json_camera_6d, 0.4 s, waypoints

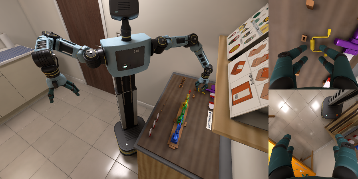R -379 31 673, 3 75 66, 93 -27 25, 112, tips 19 -66 131, 19 66 131, -19 66 131, -19 -66 131. L 646 -11 1206, 3 75 66, 97 14 -21, 30, tips 19 23 131, 19 -23 131, -19 -23 131, -19 23 131. Base. Camera 1725, -3 -75 -66
{"right": {"position": [-0.379, 0.031, 0.673], "rotation": [-0.368, -0.606, 0.706, 0.929, -0.267, 0.255], "gripper": 0.112, "thumb": [0.019, -0.066, 0.131], "index": [0.019, 0.066, 0.131], "middle": [-0.019, 0.066, 0.131], "ring": [-0.019, -0.066, 0.131]}, "left": {"position": [0.646, -0.011, 1.206], "rotation": [0.244, -0.646, 0.724, 0.969, 0.135, -0.205], "gripper": 0.030, "thumb": [0.019, 0.023, 0.131], "index": [0.019, -0.023, 0.131], "middle": [-0.019, -0.023, 0.131], "ring": [-0.019, 0.023, 0.131]}, "base": [0.000, 0.000, 0.000]}

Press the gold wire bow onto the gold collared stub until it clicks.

{"right": {"position": [-0.379, 0.031, 0.673], "rotation": [-0.368, -0.606, 0.706, 0.929, -0.267, 0.255], "gripper": 0.112, "thumb": [0.019, -0.066, 0.131], "index": [0.019, 0.066, 0.131], "middle": [-0.019, 0.066, 0.131], "ring": [-0.019, -0.066, 0.131]}, "left": {"position": [0.643, 0.002, 1.213], "rotation": [0.252, -0.650, 0.717, 0.967, 0.139, -0.214], "gripper": 0.031, "thumb": [0.019, 0.023, 0.131], "index": [0.019, -0.024, 0.131], "middle": [-0.019, -0.024, 0.131], "ring": [-0.019, 0.024, 0.131]}, "base": [0.000, 0.000, 0.000]}
